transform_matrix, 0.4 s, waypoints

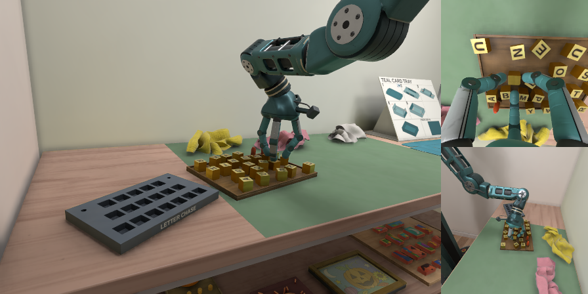R 462 -192 52, 0 0 -100, 62 78 0, 34, tips 0 -25 152, 22 12 153, -22 13 153. Camera 109 419 248, 64 -72 -26, -73 -68 6
matrix: -0.783 0.622 0.004 0.462 0.622 0.783 -0.002 -0.192 -0.004 0.001 -1.000 0.052; gripper: 0.034; thumb: 0.000 -0.025 0.152; index: 0.022 0.012 0.153; middle: -0.022 0.013 0.153

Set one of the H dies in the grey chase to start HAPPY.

matrix: -0.799 0.602 0.005 0.461 0.602 0.799 -0.001 -0.192 -0.005 0.002 -1.000 0.038; gripper: 0.037; thumb: 0.000 -0.026 0.152; index: 0.024 0.013 0.153; middle: -0.023 0.013 0.153
